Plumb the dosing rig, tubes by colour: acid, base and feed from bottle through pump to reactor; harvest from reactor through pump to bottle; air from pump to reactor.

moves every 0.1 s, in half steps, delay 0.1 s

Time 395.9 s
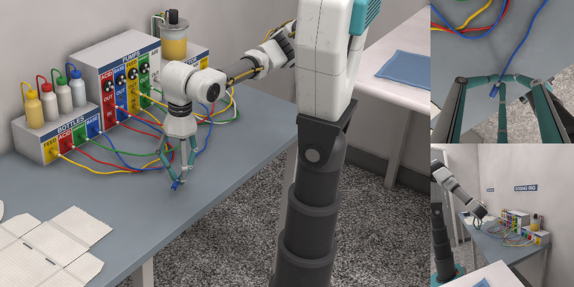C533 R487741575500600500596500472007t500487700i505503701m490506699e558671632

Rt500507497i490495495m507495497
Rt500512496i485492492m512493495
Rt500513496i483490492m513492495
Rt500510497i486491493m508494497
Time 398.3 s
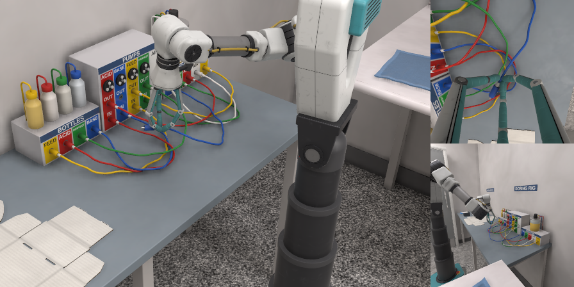C533 R471723614488599509520512403003t500488699i505503700m496504698e564669637

R476488561499548511500
R476488561499548511500
R475488559497548511500
R475490559497548511500
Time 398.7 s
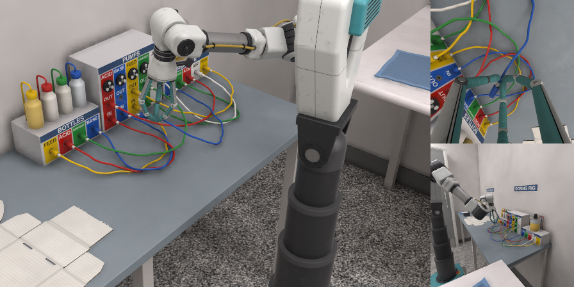C533 R467722623485598511495511401003t500488699i505503700m496504698e564669637

R475492559497548511500
R475498559497548511500
R475508559496548512500
R477520558496548514500
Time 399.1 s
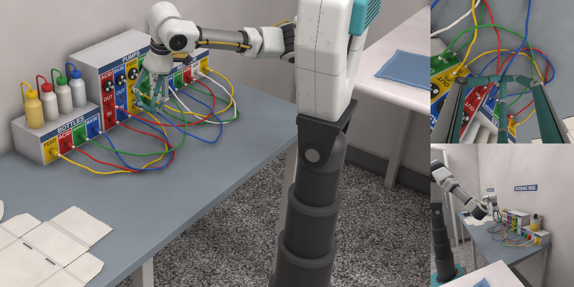C533 R462722634482597514464507407003t500488699i505503700m496504698e563670636

R478534556496548514500
R477542552496544514500
R472544549497538511500
R468540544499528509500
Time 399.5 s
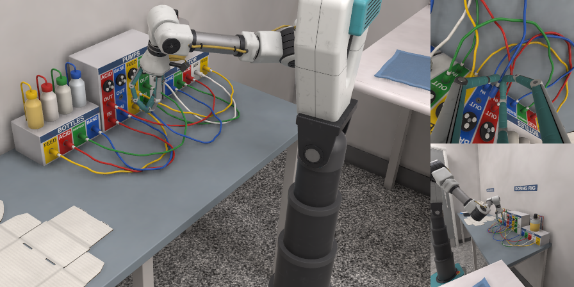C533 R457729644479596516442501418003t500488699i505503700m496504698e563672634

R469528535499518504500
R474516523
R485506513
hold
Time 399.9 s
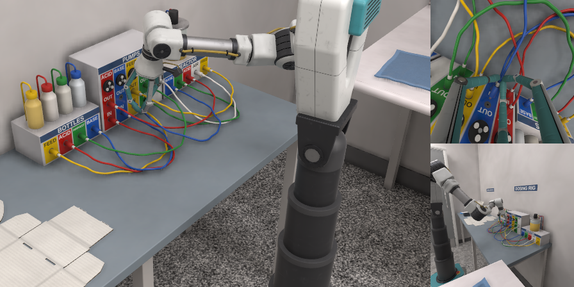C533 R453733648479596517438500422003t500488699i505503700m496504698e560672632

hold
hold
R491496499501498502500
R484496501
R477496506
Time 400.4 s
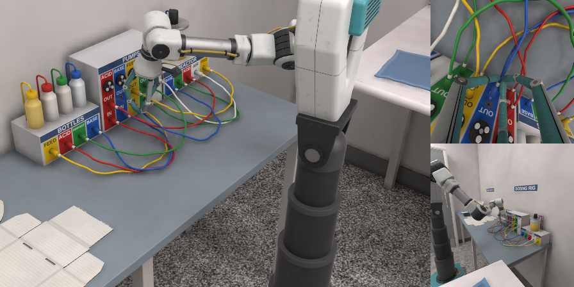C533 R452733648478596517438500421003t500488699i505503700m496504698e559672632

R477496507
R480498511
R484496509
R488494508
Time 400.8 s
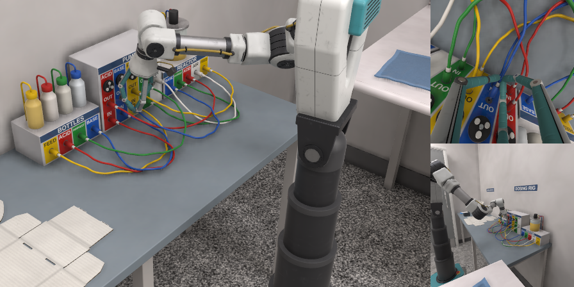C533 R449733650478596517439500421003t500488699i505503700m496504698e555671632

R491490505500498500500
R494482502502494499500t500508498i490494496m502497499
R496476499502492499500t500509498i488493495m504496499
R497470497503490501500t500510497i487492494m505495498
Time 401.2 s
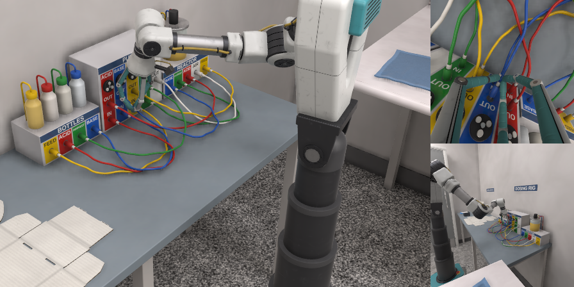C533 R448732650479596516440500420003t500489699i505503701m496505698e554670632

R497468499504490501500t500511496i485491493m506494497
Rt500512496i484490492m507493496
R496482501i483490492m508492496
R496490501500498500500
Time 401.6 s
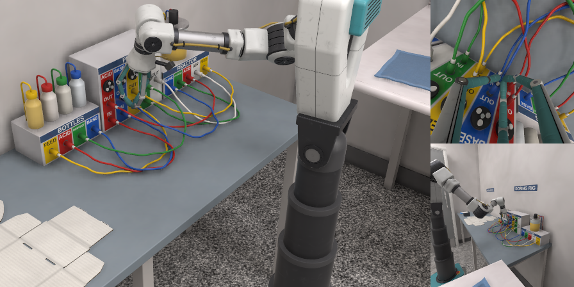C533 R448729650478596517444502417001t500489699i504503700m497505697e555669633

hold
hold
hold
R494492506t500520492i473484486m517487491
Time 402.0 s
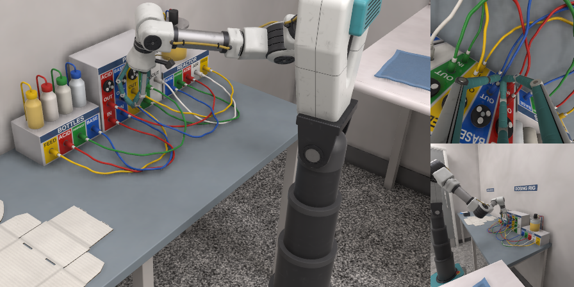C533 R448728650479596516445502417001t500489699i505503700m497504697e554669634

R489492512t500531485i461477475m530480481
R486492515t500534483i457475471m533478478
R483492514
R483492514m531479480
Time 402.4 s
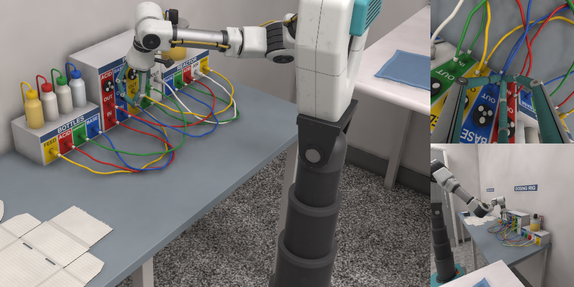C533 R448728651479597516445502417000t500490699i505503700m500503695e553668634

R482490514
hold
hold
hold
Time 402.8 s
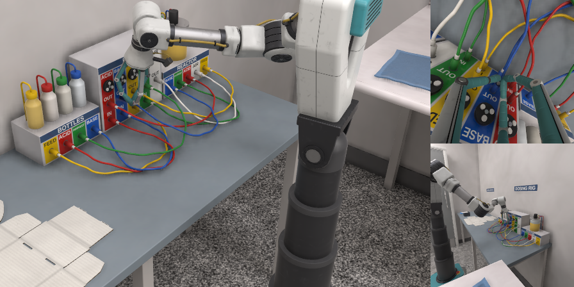C533 R447728652480597515445502417000t500490699i505503700m500503695e552668634

hold
R496494501t500527488i465479479m522484487
R501496496t500521491i471483484m516488492
R504498492t500518494i476486488m511490495
R506498492t500513496i481489492m506494498
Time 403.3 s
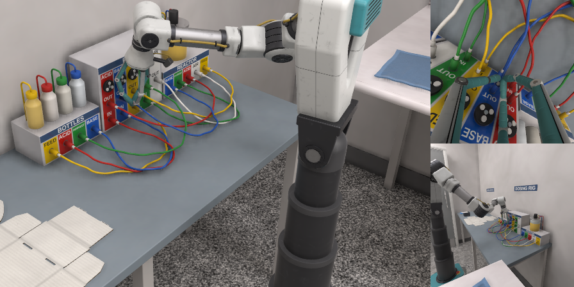C533 R447728651479596516444502417000t500489699i505503700m499503695e553668634

Rt500508498i488493495m500498501
hold
hold
Rt500507498i490494496m500498501
R499498496t500503498i495497497m497500501
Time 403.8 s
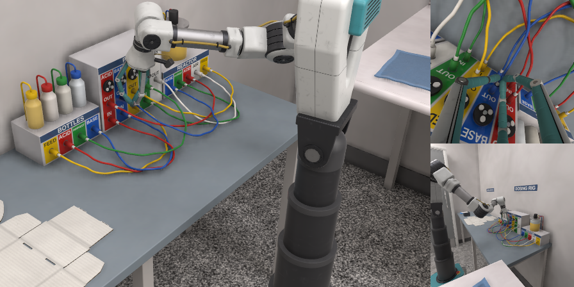C533 R447728651478596516444501417002t500488700i505503701m497503697e554669634

Rt500496499i505503498m490504502
R501496496t500492500i512506499m486507503
R504486494t500491500i514507500m488506502
R511474490
R530460477499500496500t500498500i503502500
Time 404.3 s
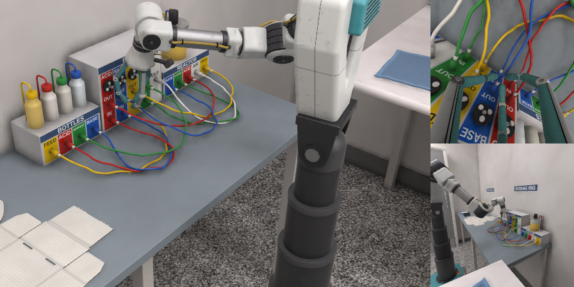C533 R448727650478596516445501417026t500480699i517510700m483510699e554669634

R551454464496502493500
R576456448492502490500t500501500
R593466438490504489500e551516502
R605476428487504485500
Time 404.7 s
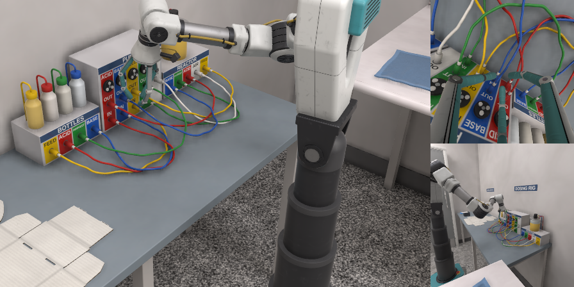C533 R456721645482597514444501417029t500479699i518511700m482510699e560670635

R608480425487506485500e560508510
R609480427486506483500e562482536
R609482427488504483500e564456559
R609482427488504483500e561436571
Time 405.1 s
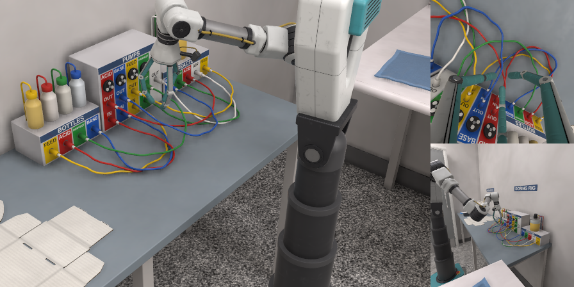C533 R477717631491599507441500419028t500480699i518511700m482510699e571669639

R603484428488504483500e555426572
R588486440489504487500e543434560
R565490455490504489500e532454540
R537494473
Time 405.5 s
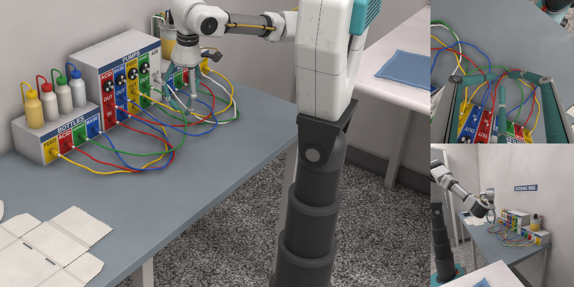C533 R492715621498600502439500420028t500480699i518511700m482510699e578659649

R517496486
hold
hold
hold
